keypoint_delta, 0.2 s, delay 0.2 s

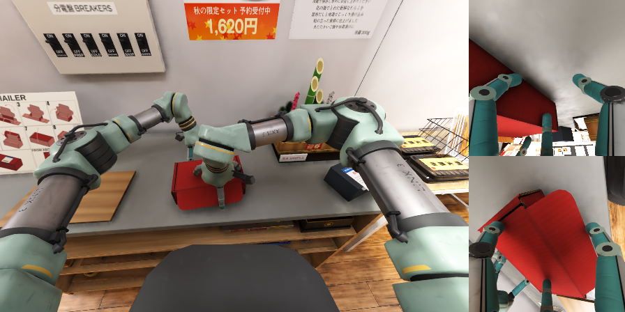R -51 423 340, -7 93 35, -77 18 -61, 142, tips 0 -81 147, 67 38 149, -71 41 146. L -102 457 492, 40 91 -12, -10 17 98, 92, tips 0 55 147, 47 -27 147, -47 -27 147. Base. Head 0 42. Camera 497, 0 67 74, 100 0 0

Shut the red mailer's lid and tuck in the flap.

R500490498501502497502501497t500499500i501501499m499500501 L500500500499500504501498495t500500500i500499499m500500500 B500500500
